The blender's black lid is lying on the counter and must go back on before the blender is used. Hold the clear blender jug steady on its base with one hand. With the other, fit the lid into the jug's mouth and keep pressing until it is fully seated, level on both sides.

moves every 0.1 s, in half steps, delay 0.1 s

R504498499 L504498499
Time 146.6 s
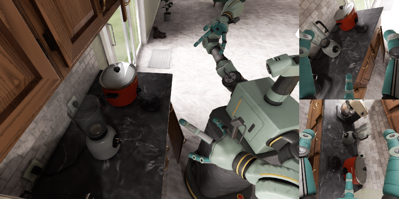C548 R561602431436536432423461551142t500418647i571541647m429541647e592641504 L529617315454542578585496553142t500582647i571459647m429459647e569653237

R504492499 L504494499
R504480499e500484500 L504482499e500484500
R502464498e500466500 L502464498e500468500
R502446498e500448500 L504444497e498448500
R504434497e506436499 L504432497e498436502
R504436497e506438499 L504436499e498440502
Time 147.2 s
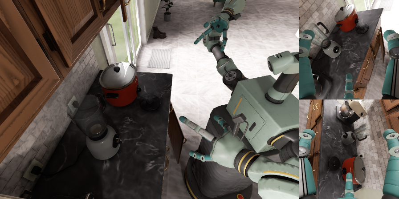C548 R561597431436536432423462551142t500418647i571541647m429541647e593636504 L529612315454542578585495553142t500582647i571459647m429459647e569648237

R504442499e502444500 L504442499e498446500
R502446500e498448500 L502446500e500450500
R502442500e498444500 L502442498e500446500
R504442497e496444501 L502442498e500446500
R504446497e492448499 L504446497e502450500
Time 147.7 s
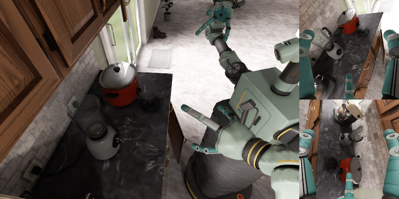C548 R561584431436536432423462551142t500418647i571541647m429541647e594624504 L529599315454542578585496553142t500582647i571459647m429459647e569635238

R504458497e488460500 L504460497e502462498
Re488478500 L504476499e502478498
hold
hold
hold
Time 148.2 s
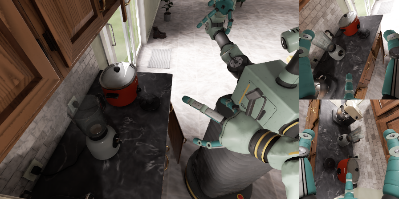C548 R561577430436536432423462551142t500418647i571541647m429541647e592616504 L529591315454542578585495553142t500582647i571459647m429459647e569628237

hold
L504496497
hold
Lt500505498i504498498m496498498
Lt500514492i512493493m488493493
R504496499 Lt500523485i520488486m480488486
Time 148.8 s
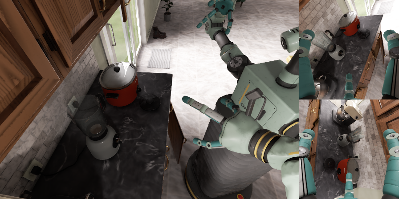C548 R561577431436536432423462551142t500418647i571541647m429541647e592616504 L529591315454542578585495553142t500583646i571459646m429459646e569628237

Lt500522483i521488484m479488484
Lt500516487
Lt500507493
hold
hold
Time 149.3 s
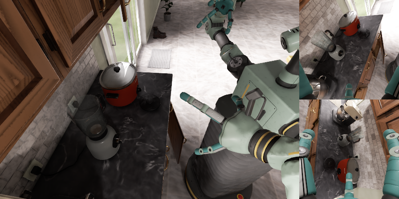C548 R561577431436536432423462551142t500418647i571541647m429541647e592616504 L529591315454542578585495553142t500609628i594446630m406446630e569628237

R485518496502500498500t500504500i497498500m503498500 L479512507502498502500t500496502i498501501m502501501
R463540495505500495500t500512500i490494500m510494500 L452526515505496503500t500496503i496502504m504502504
R437570495509500491500i490494500m510494500 L416546524509492505500t500497502i498501501m502501501
R421588495511500488500t500510500i491495500m509495500 L393558529511488505500t500496503i494503505m506503505
R412598494510502486500t500507499i491495499m509495499 L381568533513486506500t500500501i500500499m500500499
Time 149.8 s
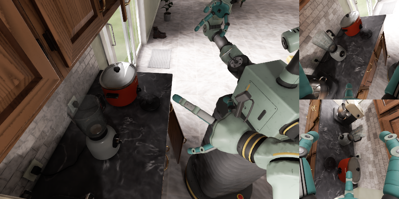C548 R556582430437539433423462551128t500428647i562536647m438536647e588620503 L523595317452540578584496554142t500606629i592447632m408447632e567632239

R414602494511502488500t500506500i491495500m509495500 L380568535513486508500t500501500e464580549
R419604495511504490500t500505500i490495500m509495500 L384570534513484508500e465582555
R423604495511504490500t500506500i490494500m510494500 L386570534514484510500e468580559
R423608497509504491500t500507500i492495500m508495500 L388574534514482510500t500500499e472580562
R423608497509504491500t500508500i496498500m504498500 L386574534514482510500e475580566
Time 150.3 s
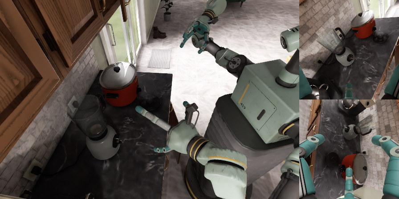C548 R537605429440549437420465549102t500437647i550529647m450529647e573637499 L496610324442530576578494562142t500606630i591447632m409447632e560648249

R425612498507504493500t500508500i497499500m503499500 L388574534514480510500e476578574
R429612500507506495500t500499500i496498500m504498500 L386576534514478510500
R432614501506508497500t500508500i483490498m517490498e506602469 L388578536514476512500
R436614503506510497500t500502500i500499500m500499500e516598470 L390578535514476512500
R438618503506510497500t500504500e524596466 L392582537514474512500
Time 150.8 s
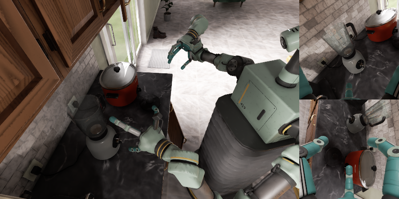C548 R521629429441556442420467550084t500445647i541524647m459524647e570658493 L471626332430518569569493572142t500606629i591447632m409447632e555664264

R442620504506510499500e534592467 L392582535514474512500
R444622504506510501500e541590464 L394584537514472512500
R446624505506512503500m499501500e545588461 L398584536512470513500
R450622507506514503500e552576467 L414574532510472511500
R453624509506514503500e559564472 L433560525509476509500
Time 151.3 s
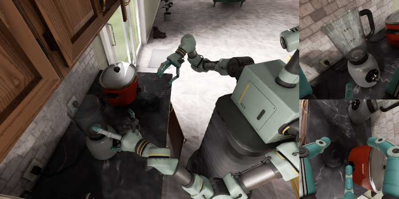C548 R507656431437558448423466554085t500449647i544525647m456525647e577678486 L447644339417505556555491583142t500606629i591447632m409447632e552677286

R457626508507514505500e566550479 L461536513
R461624507507514505500e564540483
R469608506505514505500e553530487
R476586505505512505500
R486550502
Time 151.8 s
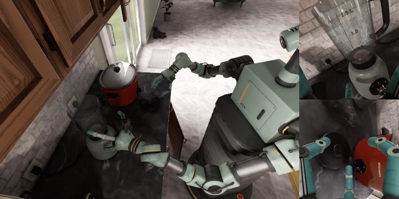C548 R497683433431558457430461560085t500449647i544525647m456525647e591689481 L437653343412500547547489588142t500606629i591447632m409447632e552680297

R494522501
hold
hold
hold
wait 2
R504494497 L504496497
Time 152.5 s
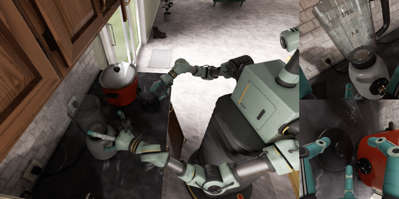C548 R495689434428557460433459562085t500449647i544525647m456525647e593692479 L437652343412500547547489588142t500606629i591447632m409447632e552680297

R506492497 L505492495
hold
hold
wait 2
R493508495t500505500i496498500m504498500 L485496508
R483520494 L466496517
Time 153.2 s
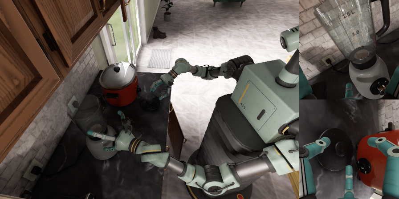C548 R495689434428557460433459562085t500449647i544525647m456525647e593692480 L437652342412500547547489588142t500606629i591447632m409447632e552679297

R471534492t500505500i496498500m504498500e484508488 L444496530
R464540491t500501500m501499500e483502494 L434498535
R464542491t500507499i491495499m509495499e483504492 L432496534
R471538492t500502500i498499500m502499500 L440494531
R477528493t500507499i492495499m509495499 L454494520
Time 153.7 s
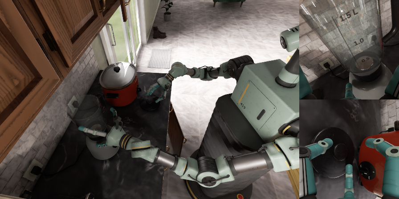C548 R489696432429557460433459562075t500454647i539522647m461523647e591692478 L426652348412500548547489587142t500606629i591447632m409447632e545668303

R485520492t500499500i502501500m498501500 L470494514
L485496506
hold
L506496499
R502496500
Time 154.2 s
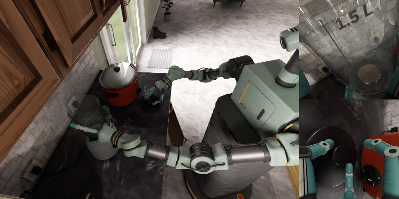C548 R486701431428557460433459562070t500457646i537521646m463521646e589694476 L418652351412500547547489588142t500606629i591447632m409447632e540655310

hold
hold
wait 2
R502496498
R499498496
hold
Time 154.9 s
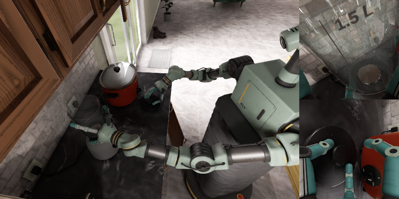C548 R485701431428557460433459562071t500456646i538521646m462522646e589694476 L418652352412500547547489588142t500606629i591447632m409447632e540655310

R500500498
R502502498
R502504498
R504506497
R504504499
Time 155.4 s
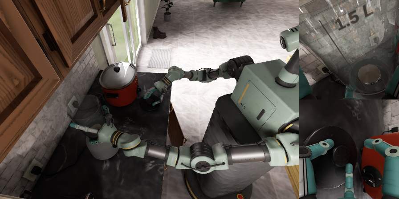C548 R485702431428557460433459562071t500457646i538521646m462522646e589695476 L418652352412500547547489588142t500606629i591447632m409447632e540655310

R504506499
R502496500
hold
Rt500497501
hold
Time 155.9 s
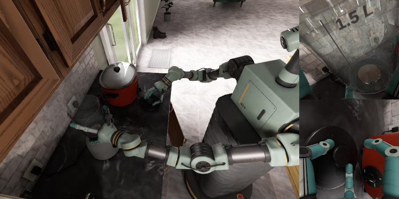C548 R485702431428557460433459562070t500457646i538521646m462522646e589694476 L418652352412500547547489588142t500606629i591447632m409447632e540655310

hold
hold
R504496497
Rt500498500
hold
R502496498
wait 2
Rm510495501
Rt500517499
Rt500518499m510494501
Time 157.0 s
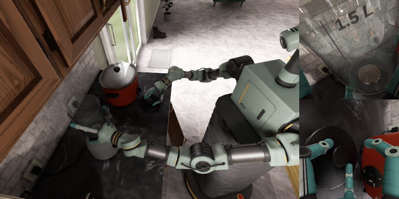C548 R485702431428557460433459562071t500455647i538521646m463521647e589694476 L418652352412500547547489588142t500606629i591447632m409447632e540655310

Rm510494500
Rm510492499
Rt500507499m510489498
Rm509488498
hold
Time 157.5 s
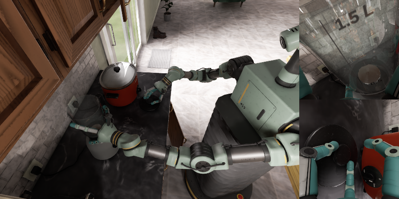C548 R485702431428557460433459562059t500466647i538521646m470521649e589694476 L418652352412500547547489588142t500606629i591447632m409447632e540655310

Rm508489498
Rt500509498
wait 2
R504484499 Lt500492508i492505506m508505506
R504470499 Lt500488510i489506508m511506508
R502444500 Lt500488509i489506508m511506508
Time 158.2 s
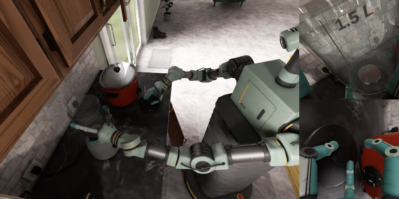C548 R485701431428557460433459562059t500466648i538521646m470520650e589694476 L418652352412500547547489588142t500605630i591448632m409448632e540655310

R499424494 Lt500487509i491505507m509505507
R485404476496500503500e435466511 Lt500501499i490506508m510506508
R467394454492498503500e411468496 Li498501501m510506507
R455388438488498504500e393468482 Li501500499m511507506
R449384434488498504500e386460477 Lm512508503
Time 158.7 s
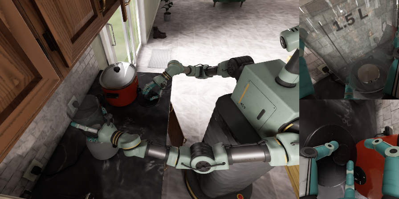C548 R483686428428556459433460562059t500466648i538521646m470520650e580688479 L418652351412500547547489588142t500595638i578454642m424456644e540655310

R451382434489498506500e387456473 Lt500497502i494504504m504503502
R453382436491498505500e388452467 Lt500493504i487508507m507504503
R455380438491500505500e390446463 Lt500489506i482511509m511506505
R457378437491500505500e393442454 Lt500491504m513508505
R455378438491502505500 Lt500488506i486509506m517511505
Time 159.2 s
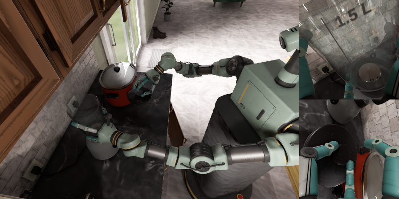C548 R471662414427551454433463564059t500466648i538521646m470520650e556678474 L418652352412500547547489588142t500594639i572457645m431459647e540655310

R455378438493502505500e403420459 Li489508505
R455378438495502505500e411402466
R457378435495502505500e419394467 Li491507503m514511504
R456378433496504503500e424388460
R456380431496506503500e428384449 Lt499488505i491508503m513513504
